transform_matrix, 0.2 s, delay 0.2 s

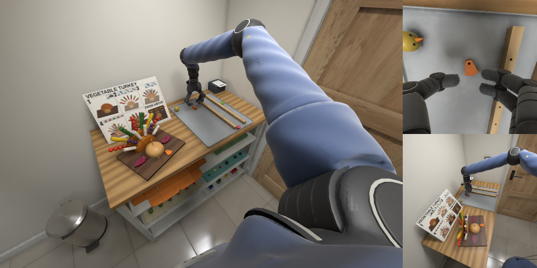R 982 -502 52, 0 -1 -100, 8 -100 1, 36, tips 0 -30 158, 15 29 160, -15 29 160. Base. Camera 129 -49 666, 62 -37 -70, -51 -86 0
matrix: 0.997 0.080 -0.004 0.982 0.080 -0.997 -0.012 -0.502 -0.005 0.012 -1.000 0.052; gripper: 0.036; thumb: 0.000 -0.030 0.158; index: 0.015 0.029 0.160; middle: -0.015 0.029 0.160
base: 0.000 0.000 0.000

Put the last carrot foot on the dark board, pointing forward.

matrix: 0.997 0.080 -0.002 0.982 0.080 -0.997 -0.004 -0.499 -0.002 0.004 -1.000 0.028
